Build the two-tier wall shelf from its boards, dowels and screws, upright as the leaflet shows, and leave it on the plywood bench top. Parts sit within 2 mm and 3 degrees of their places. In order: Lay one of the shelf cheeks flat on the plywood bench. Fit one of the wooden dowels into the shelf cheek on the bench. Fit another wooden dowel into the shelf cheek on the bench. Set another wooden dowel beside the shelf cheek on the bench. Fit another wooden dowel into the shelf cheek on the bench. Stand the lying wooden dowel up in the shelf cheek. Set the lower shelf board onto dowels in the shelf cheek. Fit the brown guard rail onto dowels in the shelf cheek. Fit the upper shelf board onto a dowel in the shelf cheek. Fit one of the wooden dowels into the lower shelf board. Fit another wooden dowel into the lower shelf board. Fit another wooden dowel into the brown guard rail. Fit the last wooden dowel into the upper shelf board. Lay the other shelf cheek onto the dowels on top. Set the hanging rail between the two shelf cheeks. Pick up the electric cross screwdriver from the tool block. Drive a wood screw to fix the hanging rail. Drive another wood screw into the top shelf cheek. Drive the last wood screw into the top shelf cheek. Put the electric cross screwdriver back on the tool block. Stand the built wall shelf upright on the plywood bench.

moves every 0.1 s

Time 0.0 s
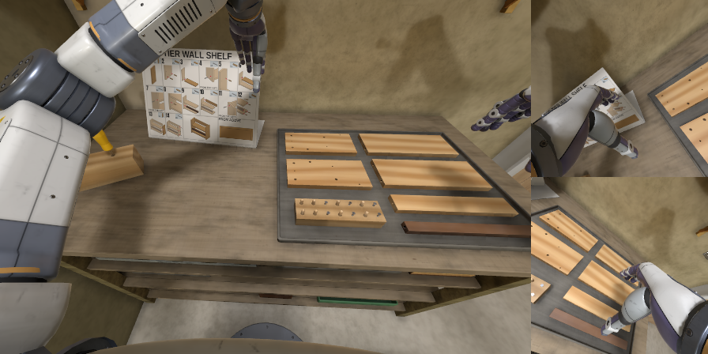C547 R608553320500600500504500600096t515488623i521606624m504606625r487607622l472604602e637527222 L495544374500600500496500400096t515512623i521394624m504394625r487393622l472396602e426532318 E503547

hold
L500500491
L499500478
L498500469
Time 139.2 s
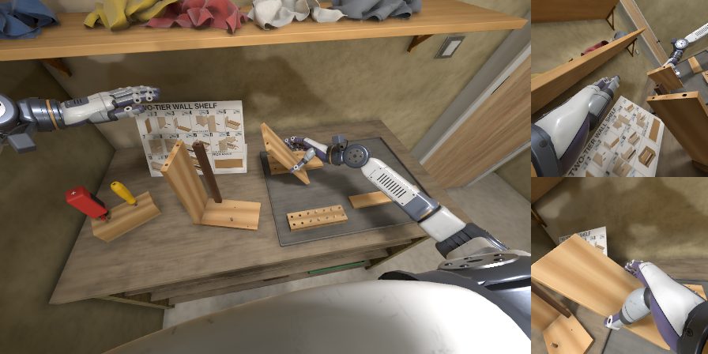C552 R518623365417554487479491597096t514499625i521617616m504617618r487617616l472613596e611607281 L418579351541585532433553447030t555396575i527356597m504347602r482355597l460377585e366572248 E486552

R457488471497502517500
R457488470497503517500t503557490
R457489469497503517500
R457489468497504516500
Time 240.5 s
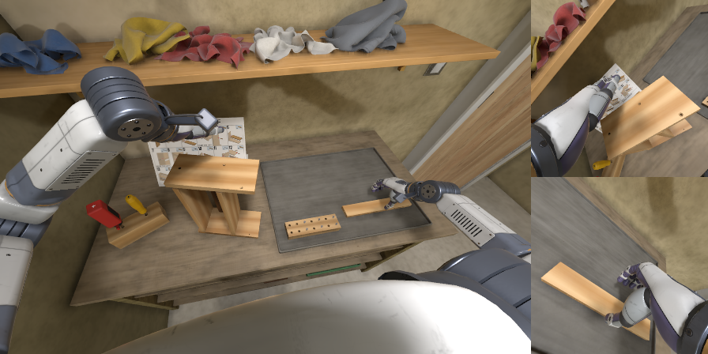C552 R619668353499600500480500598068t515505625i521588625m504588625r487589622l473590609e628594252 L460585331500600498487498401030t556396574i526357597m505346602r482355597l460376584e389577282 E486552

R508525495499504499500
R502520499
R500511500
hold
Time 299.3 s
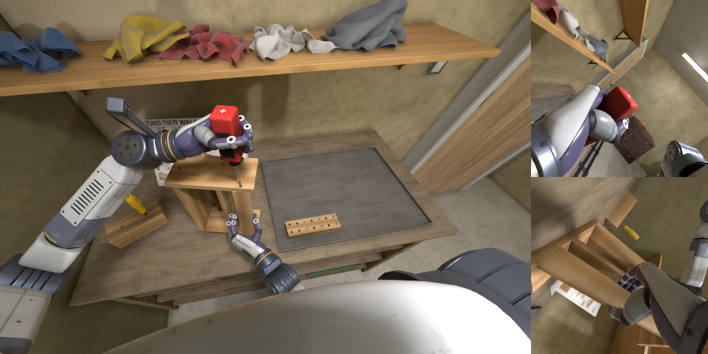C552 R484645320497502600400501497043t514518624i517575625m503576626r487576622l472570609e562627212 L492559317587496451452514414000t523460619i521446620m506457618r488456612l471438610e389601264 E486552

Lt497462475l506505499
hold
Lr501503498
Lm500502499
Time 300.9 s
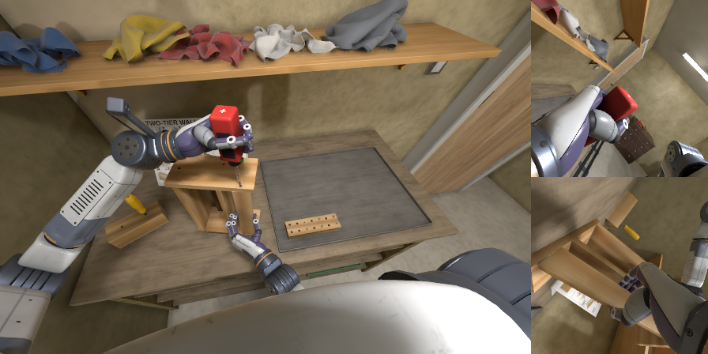C552 R484645320497502600400501497043t513518624i514575625m502576626r486576622l472570609e562627212 L492559317587496451452513413000t523460619i521447620m506457618r488456612l472438610e389601264 E486552

hold
hold
Ri502464487
hold
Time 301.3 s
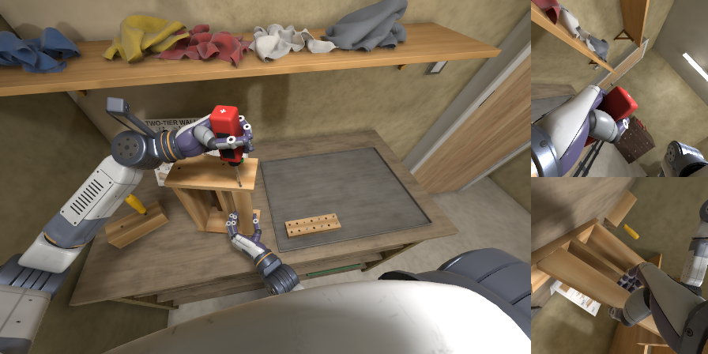C552 R483645320497501600400500497043t513518624i518575626m503576626r487576622l472570609e562627212 L492559317587496451452513413000t523460619i521447620m506457618r488456612l472438610e389601264 E486552

hold
hold
hold
hold
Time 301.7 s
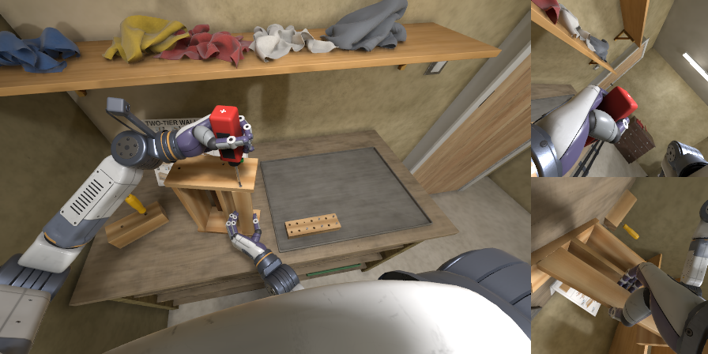C552 R483645320497501600400500497043t513518624i518575626m503576626r487576622l472570609e562627212 L492559317587496451452513413000t523460619i521447620m506457618r488456612l472438610e389601264 E486552

hold
hold
hold
hold
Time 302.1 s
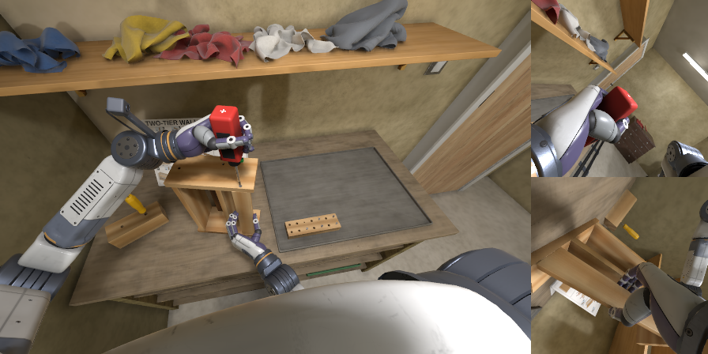C552 R483645320497501600400500497043t513518624i518575626m503576626r487576622l472570609e562627212 L492559317587496451452513413000t523460619i521447620m506457618r488456612l472438610e389601264 E486552

hold
hold
R499499501500501500500
R499499501500504500500
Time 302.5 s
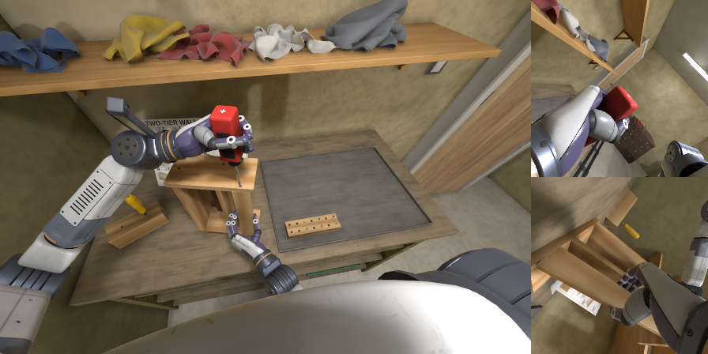C552 R483645320499502600400500499043t513518624i518575626m503576626r487576622l472570609e561627211 L492559317587496451452513413000t523460619i521447620m506457618r488456612l472438610e389601264 E486552

R498499501500505500500
R498499501500505500500
R499500501500503500500e492498496
hold
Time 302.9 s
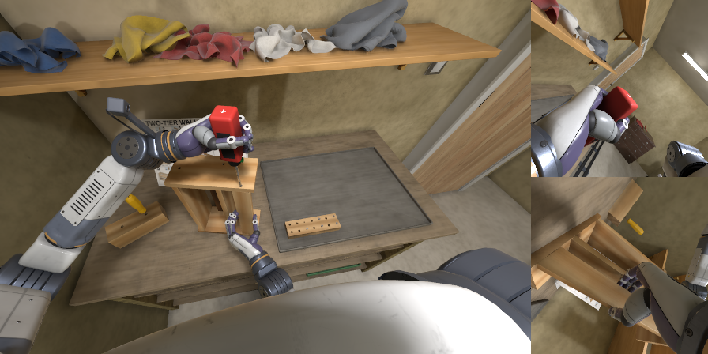C552 R483645320506502600400500506043t513518624i518575626m503576626r487576622l472570609e554625207 L492559317587496451452514414000t523460619i521447620m506457618r488456612l472438610e389601264 E486552

hold
hold
hold
L499508501
hold
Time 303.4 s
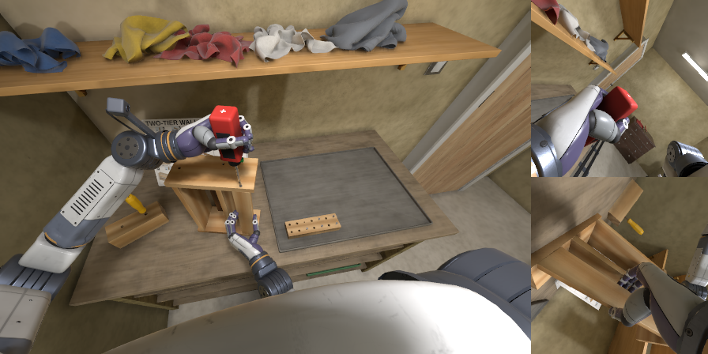C552 R483645320506502600400500506043t512518624i518575626m503576626r487576622l472570609e554625207 L492559317587496451452514413000t523460619i521447620m506457618r488456612l472438610e389601264 E486552

Rt506558470r500491498 L500509501
L500510501
hold
L499511502
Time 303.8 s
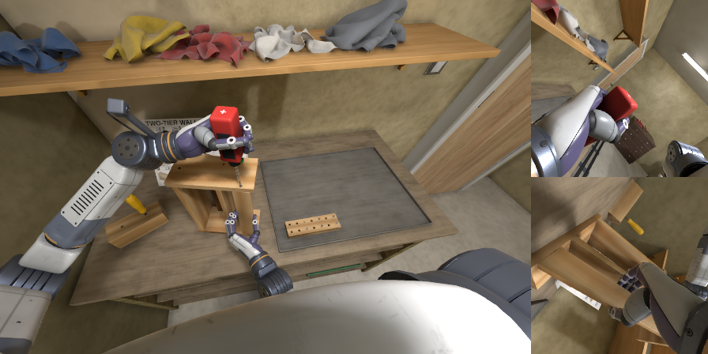C552 R483645320506502600400500506043t513518624i518575626m503576626r486577622l472570609e554625208 L492559317587497451452514413000t523460619i521447620m506457618r488456612l472438610e389601264 E486552

hold
hold
L500510502
hold
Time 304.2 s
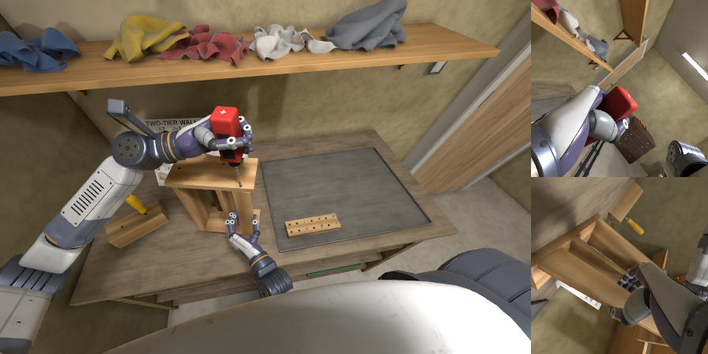C552 R483645320506502600400500506043t513518624i518576626m503576626r486577622l472570609e554625208 L492559317587497451452514413000t523460619i521447620m506457618r488456612l472438610e389601264 E486552

hold
hold
hold
hold
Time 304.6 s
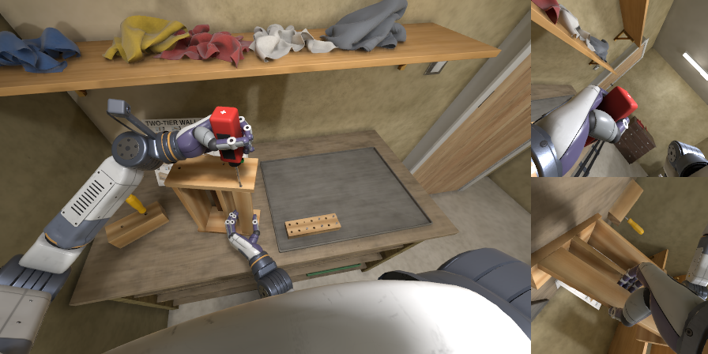C552 R483645320506502600400500506043t513518624i518576626m503576626r486577622l472570609e553625207 L492559317587497451452514413000t523460619i521447620m506457618r488456612l472438610e389601264 E486552

hold
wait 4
L499511502
L499513502
hold
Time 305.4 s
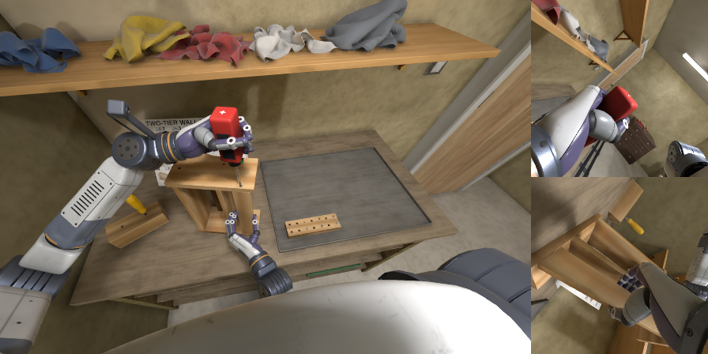C552 R483645320506502600400500506043t513518624i518576626m503576626r486577622l472570609e553625208 L492560317587497451452514413000t523460619i521447620m506457618r488456612l472438610e389602264 E486552

L500513502
L500513502
hold
hold
L500514502
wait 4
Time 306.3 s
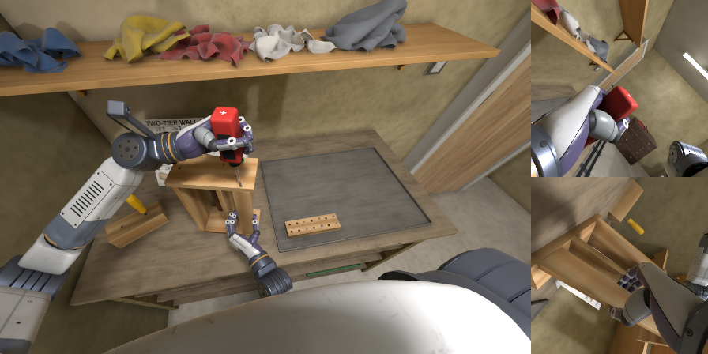C552 R483645320507502600400500507043t513518624i518576626m503576626r486577622l472570609e553625208 L492560317588497452453515413000t523460619i521447620m506457618r488456612l472438610e389601264 E486552

hold
R500499501500497500500
R500499501500495500500
R501499501501494500500
R501499501501493500500
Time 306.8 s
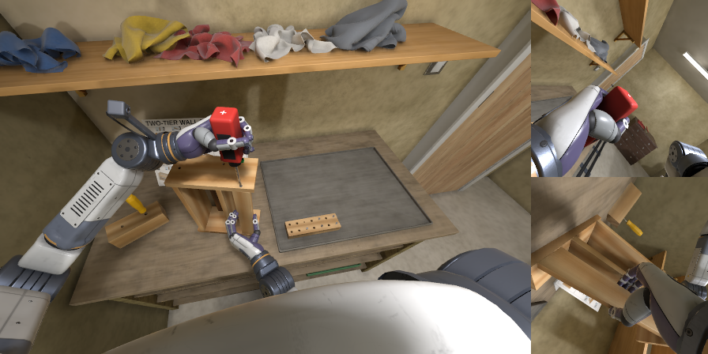C552 R483645320504502600400500504043t513518624i518576626m503576626r486577622l472570609e557626209 L492560317588497452453515413000t523460619i521447620m506457618r488456612l472438610e389601264 E486552

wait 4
Rt507558470r500491498
hold
hold
L499510502
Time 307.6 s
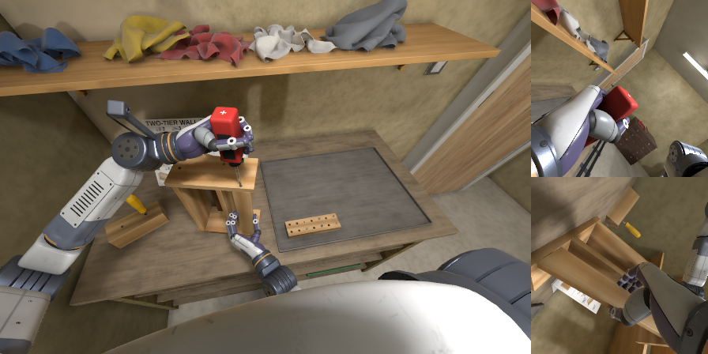C552 R484645320500501600400501500043t513518624i518576626m503576626r485577622l472570609e559627211 L492560317588497452453515413000t523460619i521447620m506457618r488456612l472438610e389601264 E486552

L499506502
R500500501500495500500 L500503502
R501500501500493500500 L500501502
R501500501500492501500
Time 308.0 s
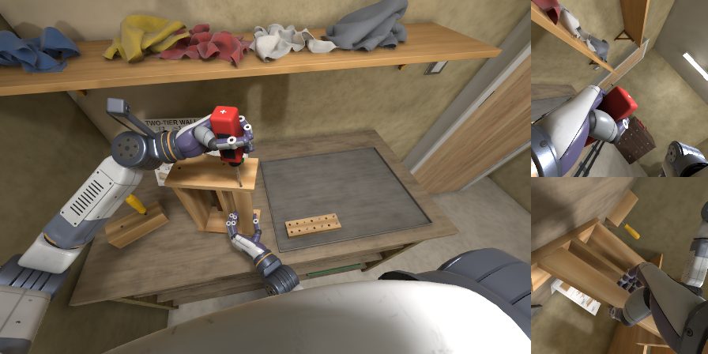C552 R484645320497501600400501497043t513518624i518576626m503576626r485576622l472570609e563627212 L492559317587496451452513413000t522460619i521447620m506457618r488456612l472438610e389601264 E486552

R501500501499493501500
hold
R500500500500496500500
hold
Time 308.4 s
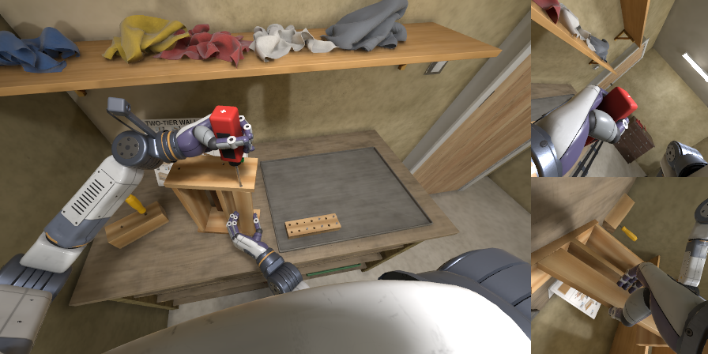C552 R484645320493502600400500493043t513518624i518576626m503577626r485575621l472570609e567628215 L492559317587496451452513413000t522460619i521447620m506457618r488456612l472438610e389601264 E486552

L500502500
Rt510554470m502479493r502494499
Ri501466486m502478492r502494499
hold
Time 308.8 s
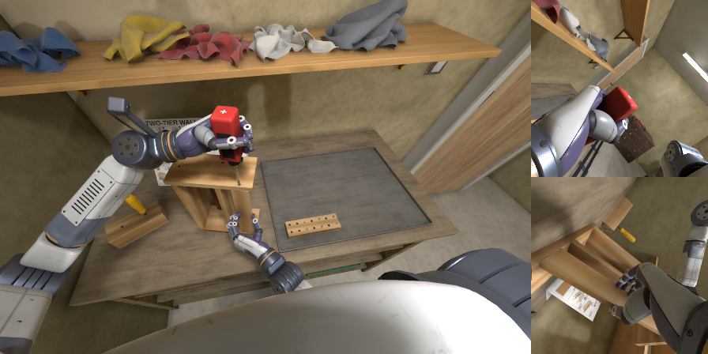C552 R484644320491501600400500491037t514523623i522574626m505577626r487565620l472570609e569628217 L492559317587496450451513414000t521460619i521447620m506457618r488456612l472438610e389601264 E486552

R499502502t508552471r501496500
hold
Rt506525483i494488496m500485496r500497500l501490500
Rt502504503i497494501m500490500r500497500l501489500 Lt502462475
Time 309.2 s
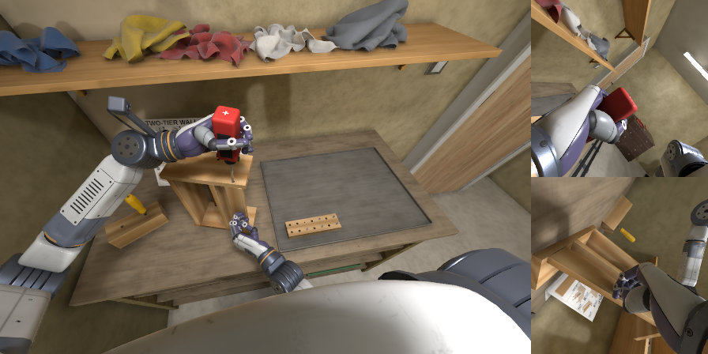C552 R484645320490501600400500490000t518570601i522544615m505553618r488561619l472567610e570629217 L492559317587496450451512414000t518460619i520447620m506457618r489458611l472439610e389601264 E486552

Rt497468523i499515510m499506507r499499502l500494500
Rt499470521i499511507m499504506l500494500
Rt500472519i499506505m500501504r500498502l500494500
Rt501474516i499500502m501498502r500496500l500494500
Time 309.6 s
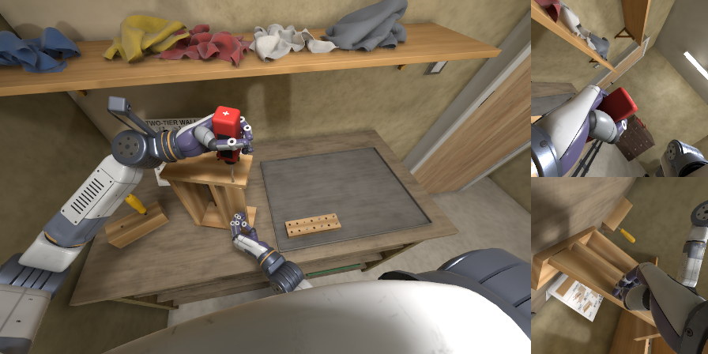C552 R484645320490501600400500490000t514568609i522554625m503553624r487559622l472557610e569628217 L492560317587497450451512414000t518460619i520447620m506457618r489458611l472439610e389601264 E486552

R500500501t500474515i499497500m501498501r500495500l500496499 L500500501500500500500
Rt501485509i499490495m501496498r500493500
Rt503503499i498479488m501490494
Rt505518485i498471481m501484490
